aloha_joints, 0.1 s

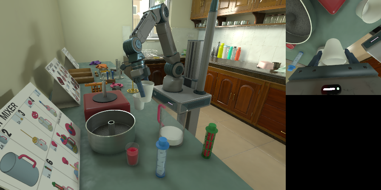R joints -1 21 31 106 8 59 74, 434 257 182, -21 24 -95, -75 -66 0, 75. Torso joints 505. Base. Camera 769 861 447, -43 -82 -38, -89 46 1
[-0.015, 0.370, 0.542, 1.849, 0.145, 1.038, 1.299, 0.68, 0.505, 0.000, 0.000, 0.000]

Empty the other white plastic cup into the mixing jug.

[-0.114, 0.426, 0.536, 1.668, 0.058, 1.153, 1.357, 0.64, 0.505, 0.000, 0.000, 0.000]
